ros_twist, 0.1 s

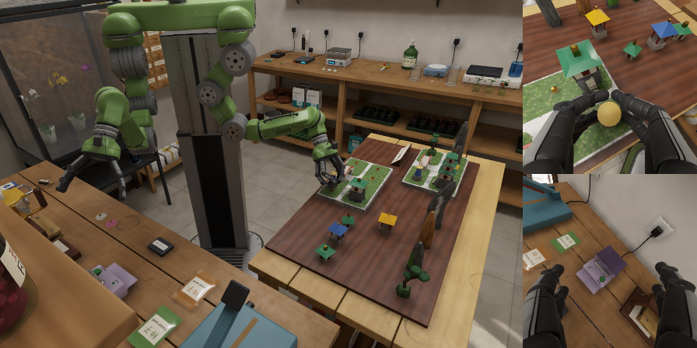R 587 -163 300, 69 -13 -71, 20 -91 36, 126, tips 18 -74 147, 18 74 147, -18 74 147, -18 -74 147. L 252 538 84, 56 30 -77, 47 -88 -1, 1, tips 18 9 145, 18 -9 144, -18 -23 148, -18 23 148. Base. Camera 1271 336 793, -83 -6 -55, -4 100 -5

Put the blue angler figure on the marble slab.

right_twist: {linear: {x: 0.000, y: 0.000, z: 0.000}, angular: {x: 0.00, y: 0.00, z: 0.00}}
right_gripper: {position: 0.126}
right_thumb: {thumb_x: 0.000, thumb_y: 0.000, thumb_z: 0.000}
right_index: {index_x: 0.000, index_y: 0.000, index_z: 0.000}
right_middle: {middle_x: 0.000, middle_y: 0.000, middle_z: 0.000}
right_ring: {ring_x: 0.000, ring_y: 0.000, ring_z: 0.000}
left_twist: {linear: {x: 0.000, y: 0.000, z: 0.000}, angular: {x: 0.00, y: 0.00, z: 0.00}}
left_gripper: {position: 0.002}
left_thumb: {thumb_x: 0.000, thumb_y: -0.017, thumb_z: -0.016}
left_index: {index_x: 0.000, index_y: 0.041, index_z: -0.024}
left_middle: {middle_x: 0.000, middle_y: 0.038, middle_z: -0.008}
left_ring: {ring_x: 0.000, ring_y: -0.034, ring_z: -0.018}
cmd_vel: {linear: {x: 0.000, y: 0.000}, angular: {z: 0.00}}
